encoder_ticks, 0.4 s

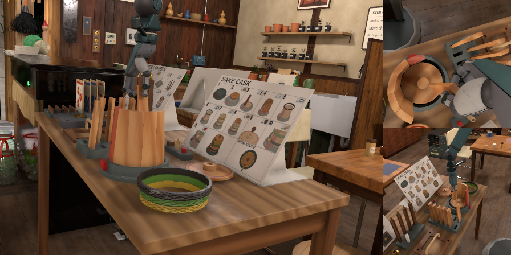R joints -34 54 96 29 -100, 491 247 214, 41 -44 -80, -55 58 -60, 6, tips 20 59 115, 23 80 99, 3 81 104. Torso joints 890. Base. Camera 360 -691 323, 26 94 -20, 96 -25 9
1663,2667,3143,2381,915,6,20,59,115,23,80,99,3,81,104,890,0,0,2048

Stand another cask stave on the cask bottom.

1709,2673,3137,2381,524,0,21,64,113,23,78,99,4,80,105,890,0,0,2048
